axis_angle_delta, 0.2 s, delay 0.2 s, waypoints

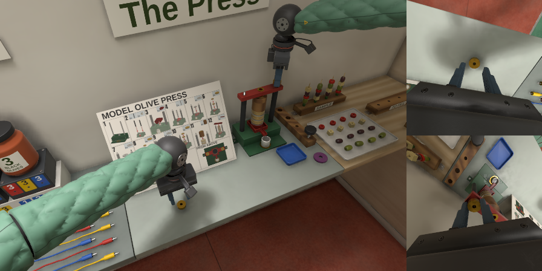R 873 -217 241, 0 0 -100, -81 59 0, 27. L 678 240 53, 0 0 -100, 0 100 0, 40. Base. Camera 238 300 725, 69 -24 -69, -38 -92 -6

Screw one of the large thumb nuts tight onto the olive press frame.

right position: 0.1 0.1 0.0; rotation: -0.01 0.01 1.00 7.7; gripper: 3.7
left position: 0.0 -0.1 0.0; rotation: -0.21 -0.45 -0.87 0.4
base: 0.0 0.0 0.0
